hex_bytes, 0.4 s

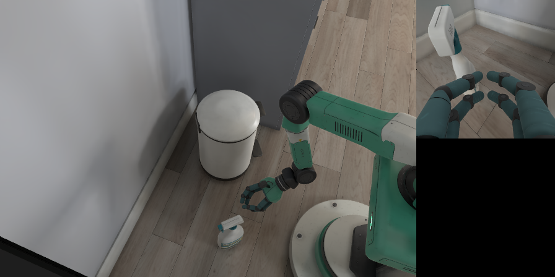R 135 1137 429, -75 60 -26, -31 2 95, 5, tips 18 -11 147, 18 10 147, -18 10 147, -18 -11 147. Camera 1336, -1 84 54, 100 1 0

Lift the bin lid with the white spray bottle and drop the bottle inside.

7FA7E080E8008008009EB8006BE80080096680380097780380069F803
